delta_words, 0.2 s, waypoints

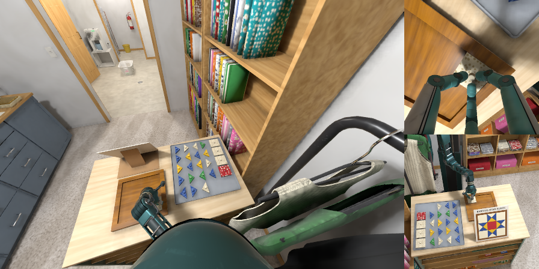R -268 812 248, -4 99 11, 34 12 -93, 17, tips 0 -17 152, 15 9 152, -15 8 152. Base. Camera 1707, 0 72 69, 100 0 0

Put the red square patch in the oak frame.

R right 25 up 16 away 13 cw 6 open 5t500497500i500500500m498501501 B500500500
